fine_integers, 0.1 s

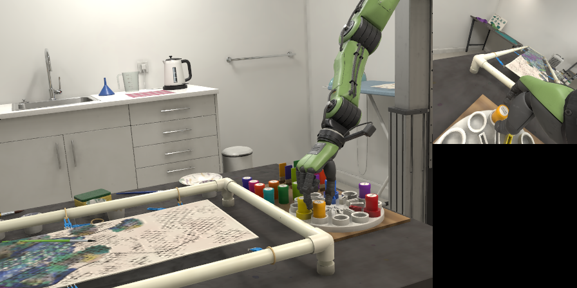R 359 -617 71, 11 -4 -99, 36 -93 7, 26, tips 15 18 125, 15 75 125, 6 44 74, -10 40 66. Base. Camera 1370 -1036 450, -96 18 -21, 20 98 -7
35909,-61724,7099,30276,5692,1497,2617,1526,1809,12454,1546,7477,12546,646,4375,7372,-967,3991,6575,0,0,0

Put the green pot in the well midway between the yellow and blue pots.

35221,-61846,8181,29872,6579,1724,2603,1541,1761,12455,1549,7481,12544,647,4378,7385,-969,3990,6586,-18,-1,-5
